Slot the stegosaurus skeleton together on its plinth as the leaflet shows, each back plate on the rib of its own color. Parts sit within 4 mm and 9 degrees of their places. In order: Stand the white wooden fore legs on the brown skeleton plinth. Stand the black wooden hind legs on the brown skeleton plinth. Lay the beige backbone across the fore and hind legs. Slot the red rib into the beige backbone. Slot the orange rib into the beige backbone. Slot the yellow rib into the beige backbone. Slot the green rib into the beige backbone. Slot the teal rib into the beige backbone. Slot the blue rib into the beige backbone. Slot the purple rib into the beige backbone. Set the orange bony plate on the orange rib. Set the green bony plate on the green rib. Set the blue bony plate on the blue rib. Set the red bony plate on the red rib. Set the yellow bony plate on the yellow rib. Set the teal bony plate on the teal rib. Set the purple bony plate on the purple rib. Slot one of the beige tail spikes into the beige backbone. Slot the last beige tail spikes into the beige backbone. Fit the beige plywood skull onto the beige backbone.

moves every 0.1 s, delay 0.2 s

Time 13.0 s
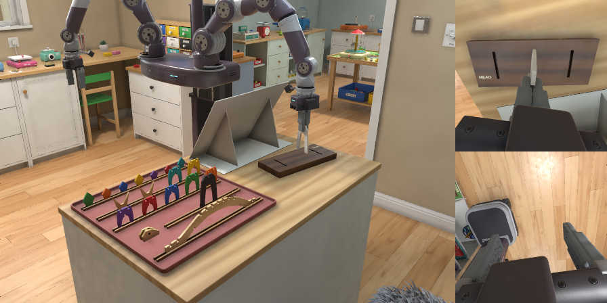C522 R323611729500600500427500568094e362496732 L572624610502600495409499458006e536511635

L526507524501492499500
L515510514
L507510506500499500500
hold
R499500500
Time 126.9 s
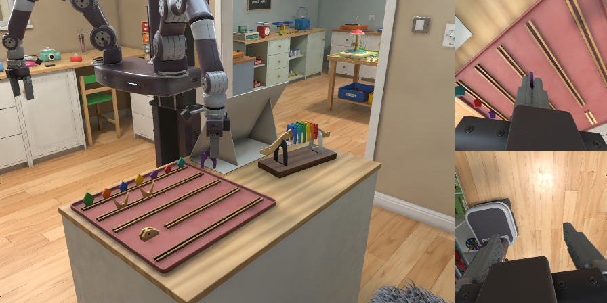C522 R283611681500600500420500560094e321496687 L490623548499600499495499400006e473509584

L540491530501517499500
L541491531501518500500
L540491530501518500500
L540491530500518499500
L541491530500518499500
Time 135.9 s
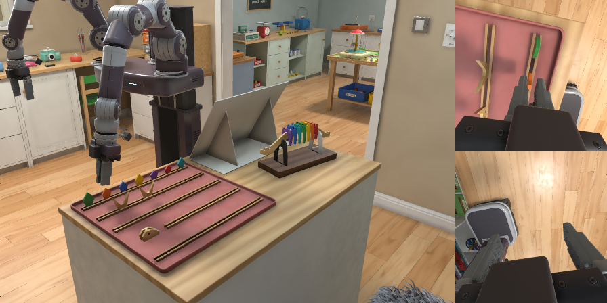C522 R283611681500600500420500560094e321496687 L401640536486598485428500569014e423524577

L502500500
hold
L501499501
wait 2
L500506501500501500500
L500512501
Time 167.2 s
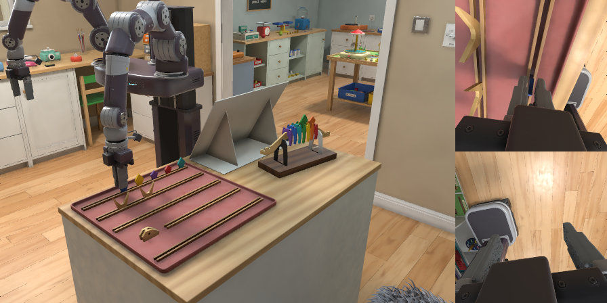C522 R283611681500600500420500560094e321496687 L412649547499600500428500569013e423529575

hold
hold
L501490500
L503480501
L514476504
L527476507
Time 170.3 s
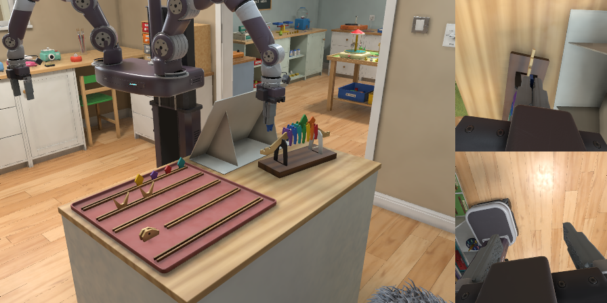C522 R283611681500600500420500560094e321496687 L537609588499600499441500581005e496502613

L536498519500501499500
L524504513
L513509507
L505506503
hold
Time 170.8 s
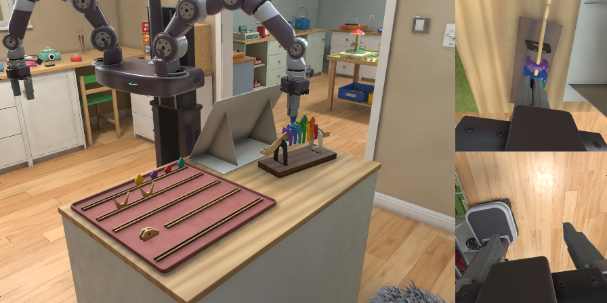C522 R283611681500600500420500560094e321496687 L558607599499600499443500582005e506508619

hold
hold
hold
hold
hold
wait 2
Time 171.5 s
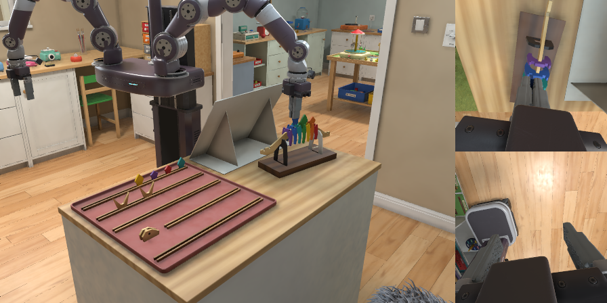C522 R283611681500600500420500560094e321496687 L559608600500600500443500582005e507510619

hold
hold
L499499500
L498499500
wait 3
L500501500
L500503499500499499500
L500505499
L499505500
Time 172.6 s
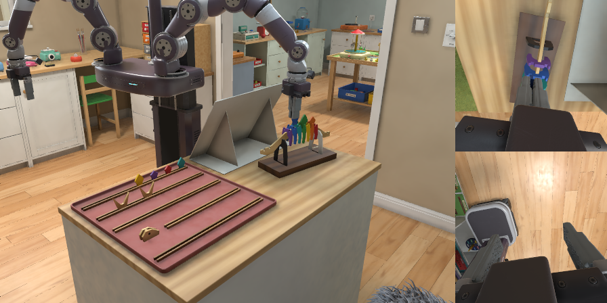C522 R283611681500600500420500560094e321496687 L559609600500600500443500582005e507510619

L499506501
L499508501
L500508500
L500507500
L499504500
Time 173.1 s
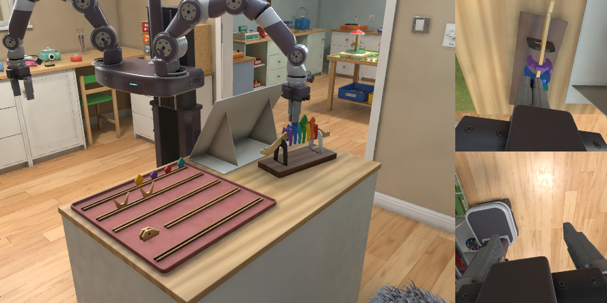C522 R283611681500600500420500560094e321496687 L559612599500600500443501582005e508512618

hold
hold
hold
L499500501500500500510
L499500501500500500509
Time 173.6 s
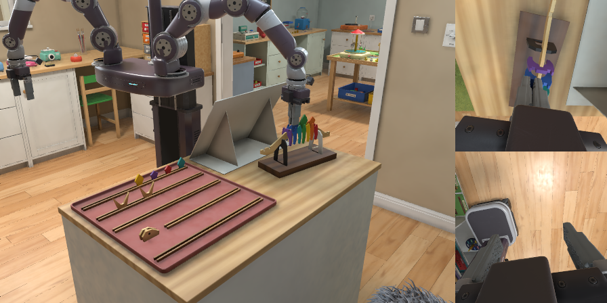C522 R283611681500600500420500560094e321496687 L559614599501600499443501582005e509513618

hold
L500499500
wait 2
L500498500
L500490500
L498481499
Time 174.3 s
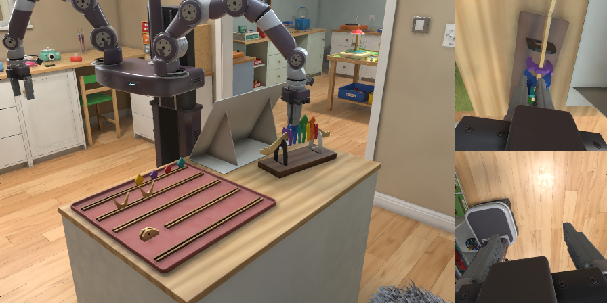C522 R283611681500600500420500560094e321496687 L559615599501600499443501582014e509513618

L490477496
L481479492
L469485486
L459490480
L454493478501499501500
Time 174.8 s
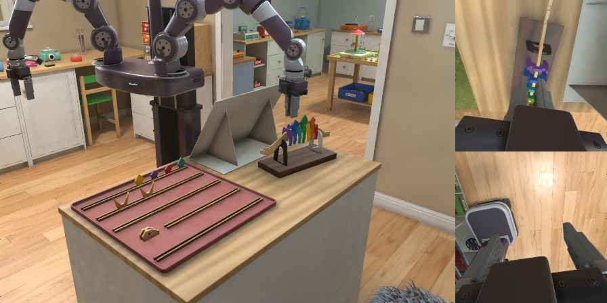C522 R283611681500600500420500560094e321496687 L555606598501600499443501582014e504506618

L452496478
L453497478500499501500
L453498479
L452499480500499501500
L451501480
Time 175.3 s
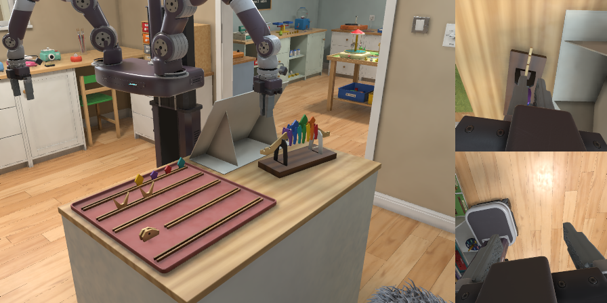C522 R283611681500600500420500560094e321496687 L530603586501600500441501581014e489496613

L452503481500499501500
L450506482
L450509484499499501500
L451511486499498501500
L452512487
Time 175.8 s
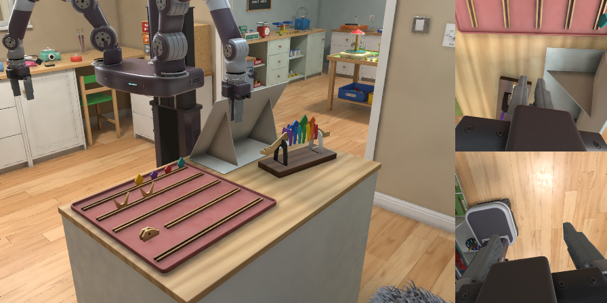C522 R283611681500600500420500560094e321496687 L503604575501600501440500580014e475492607

L452514488
L453517490500499501500
L452520492
L453521493499499501500
L453523494
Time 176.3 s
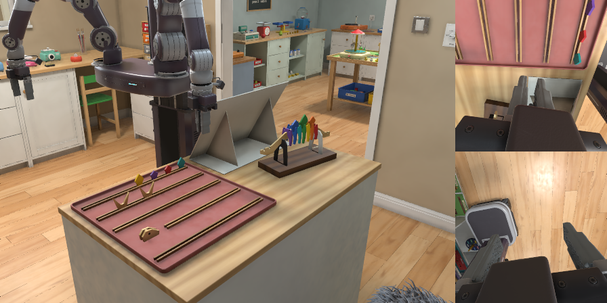C522 R283611681500600500420500560094e321496687 L476612568501600501438500579014e463494600

L455523494499499502500
L455524495
L454524495499499501500
L454523495500498501500
L459521496500499501500
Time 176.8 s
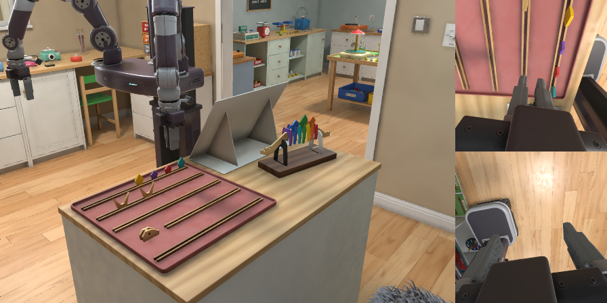C522 R283611681500600500420500560094e321496687 L450624565501600500437500578014e450502589

L464519496
L473514497
L483508499
L492504500
L498501500
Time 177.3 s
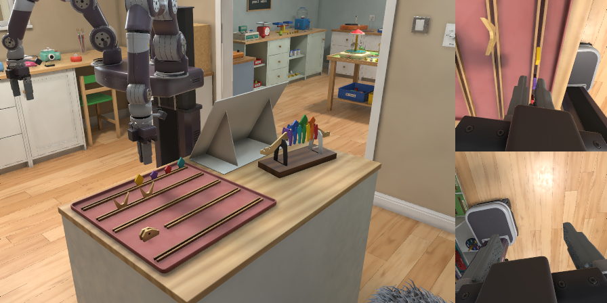C522 R283611681500600500420500560094e321496687 L429635563501600501436500577014e434512583

hold
hold
hold
hold
L502500501
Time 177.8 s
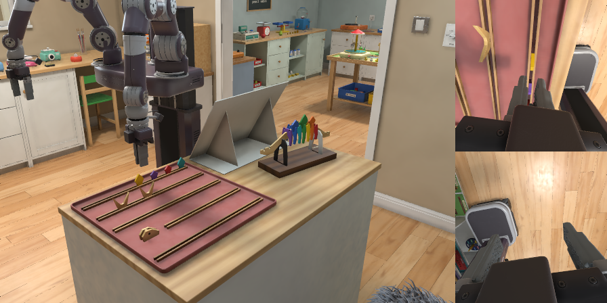C522 R283611681500600500420500560094e321496687 L427637562500600500436500577014e433513583

hold
hold
hold
B496499504
B484495514
B470490526
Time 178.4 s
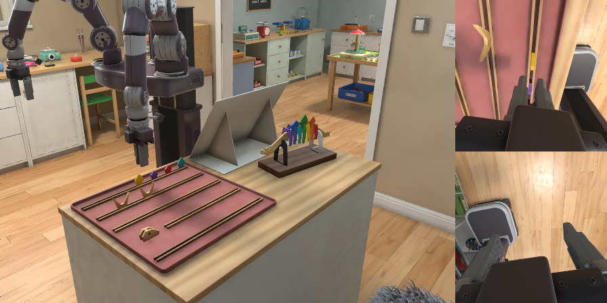C522 R283611681500600500420500560094e321496687 L427637563500600500436500577014e433513583

B462487533
B464488531
B475492522
hold
L498503493
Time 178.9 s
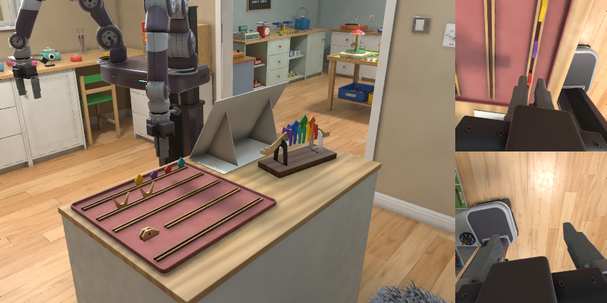C522 R289611685500600499415500552094e326496694 L444636581500600500429500570014e447513600

hold
hold
hold
hold
hold
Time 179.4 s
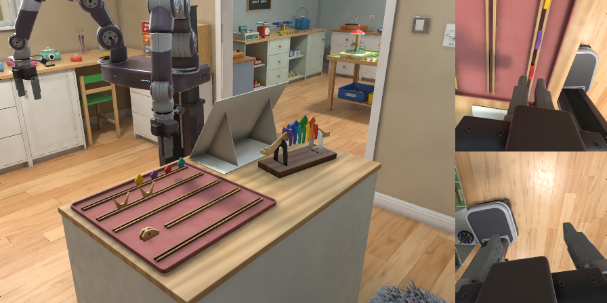C522 R288611683500600500414500551094e326496694 L445637581500600501428500569014e449513603

hold
hold
hold
L500506501
L500513500
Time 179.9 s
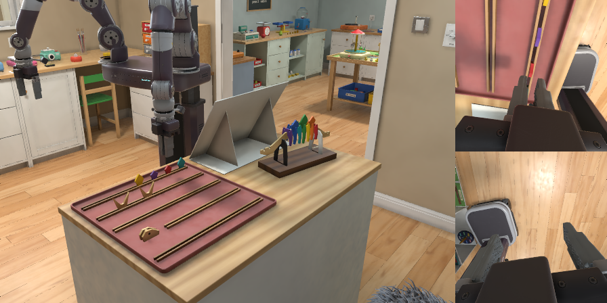C522 R289611684500600500414500551094e326496694 L445637582500600500428500569014e449513603

L500513499
L500511500
L500506501
hold
hold
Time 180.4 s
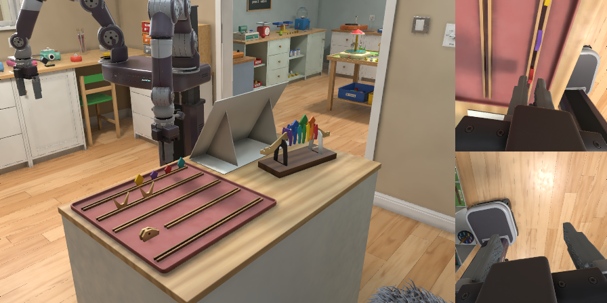C522 R289611684500600500414500551094e326496694 L445643582500600501428500569014e448518600

hold
L501505500
L501510499
L501511500
L501510500
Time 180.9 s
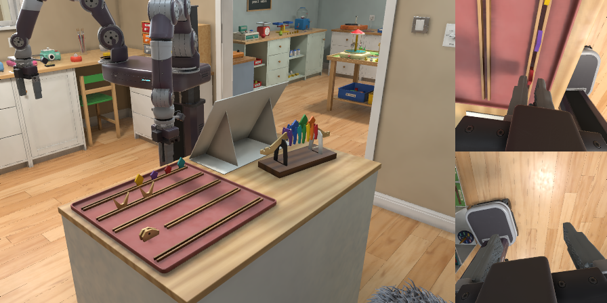C522 R289611684500600500414500551094e326496694 L445644582500600500428500569014e448520599

L501509501
L501507501
L500504501
hold
hold
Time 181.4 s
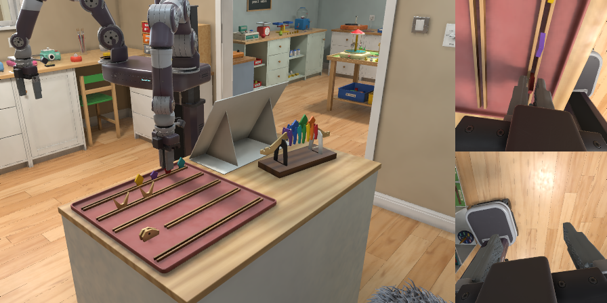C522 R289611684500600500414500551094e326496694 L445650581500600500428500569014e448525597

L501499501
L501499501500500500486
hold
hold
hold
hold
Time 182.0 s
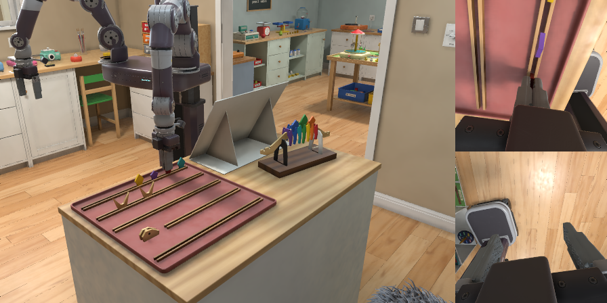C522 R289611684500600500414500551094e326496694 L445650581500600500428500569005e448525597

hold
L501488500
L501475500
L502465500500501500500
L505458499
L510454496
L516456494501501500500
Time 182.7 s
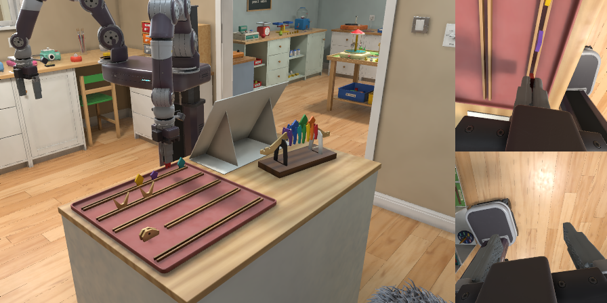C522 R289611684500600500414500551094e326496694 L445641581500600500428500570006e449517601

L524460490501502500500
L532463487501502500500
L540471484500502500500
L545477483500502499500
L549480484500502499500
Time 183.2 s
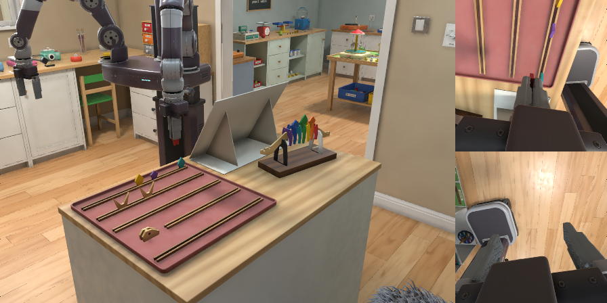C522 R289611684500600500414500551094e326496694 L456617577499600500430500571006e457499611

L551482487500502499500
L552484492500502499500
L554484497500502499500
L555487503500502499500
L554490509500502499500
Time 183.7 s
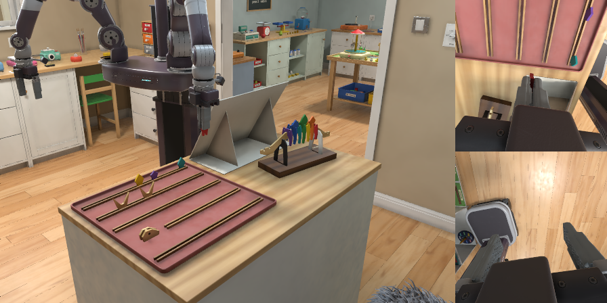C522 R289611684500600500414500551094e326496694 L482606569499600500433500574006e471497613

L553492514500502499500
L552494519500502499500
L549496524500502499500
L547498528501502499500
L547500532501502499500
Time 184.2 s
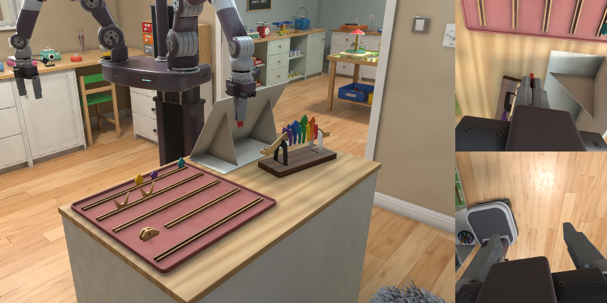C522 R289611684500600500414500551094e326496694 L512601574499600500435500576006e485497617

L545502533500502499500
L544502534500502499500
L544502534501502499500
L545501534501502499500
L544502533500502499500
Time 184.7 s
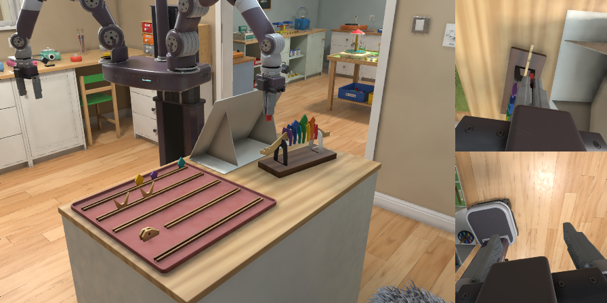C522 R289611684500600500414500551094e326496694 L537602590499600500438500579006e498499625

L544502533500502499500
L544502533500502499500
L543504533500502499500
L541506532500502499500
L535511527
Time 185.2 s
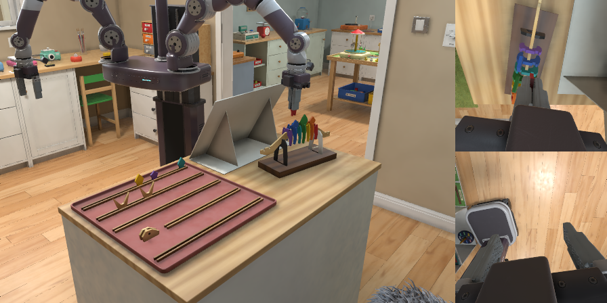C522 R289611684500600500414500551094e326496694 L561603608500600500441500581006e511506634

L528517521501501499500
L517519513
L507516506
L501509502
hold
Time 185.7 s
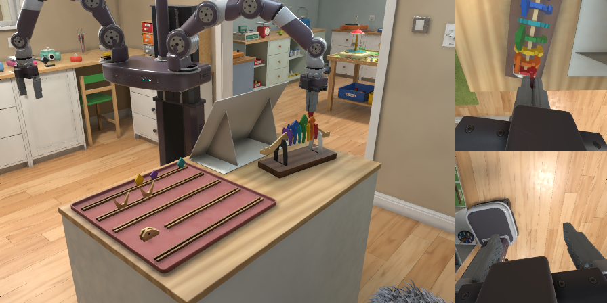C522 R289611684500600500414500551094e326496694 L579610620500600500443499582006e522517639

L499499500
hold
hold
hold
hold
hold
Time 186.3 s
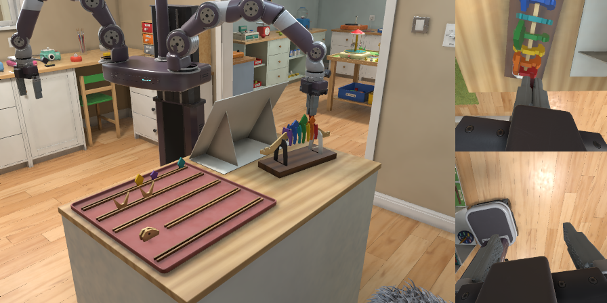C522 R289611684500600500414500551094e326496694 L579612621500600500443500582006e523519639

hold
hold
hold
L499499500
L498499500
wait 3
L499501501
L499503501
L499504501
L499504500
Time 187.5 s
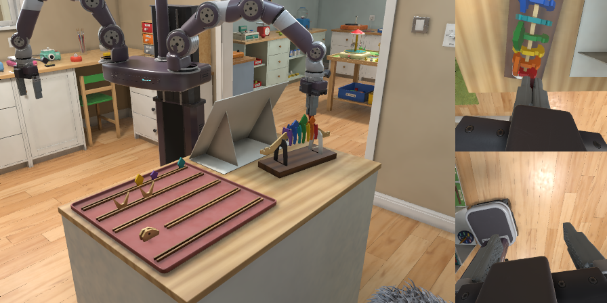C522 R289611684500600500414500551094e326496694 L579613621500600500443500582006e523519639

L499506500
L499507501500500499500
L499508501
L500507500
L500504500
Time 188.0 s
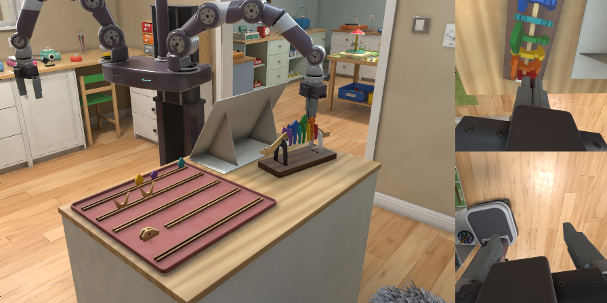C522 R289611684500600500414500551094e326496694 L579616621501600501443500582006e524520639

hold
hold
hold
L499501500500500500510
L499501500500500500508
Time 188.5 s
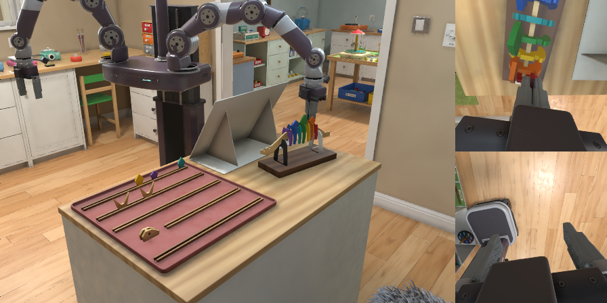C522 R289611684500600500414500551094e326496694 L579618621501600500443500582006e524522639

hold
hold
hold
hold
L500493501
L500484500
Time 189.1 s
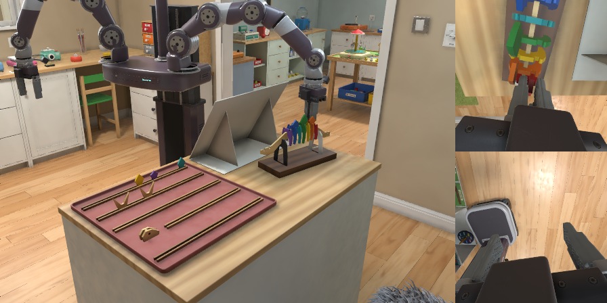C522 R289611684500600500414500551094e326496694 L578618621501600501443500582014e524522639

L494479497
L485479491
L474483484
L464488477500499501500
L457493473500498501500
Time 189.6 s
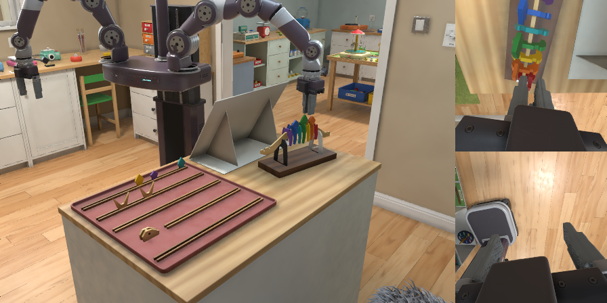C522 R289611684500600500414500551094e326496694 L574610618502600500443501582014e521515638

L455496472500498501500
L455498472500498501500
L455498471500498501500
L455498472500498501500
L455497471500498501500
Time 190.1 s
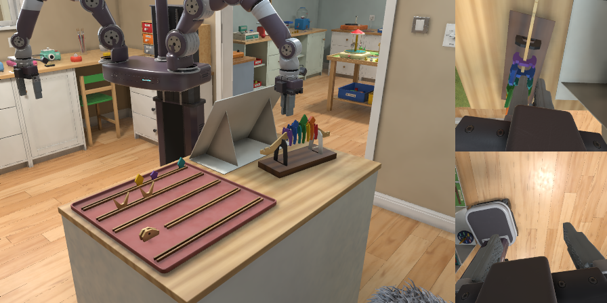C522 R289611684500600500414500551094e326496694 L551607603502600501441500580014e508505631

L455498471500498501500
L455498471
L455498472499498501500
L455498471499498501500
L455498471500498501500
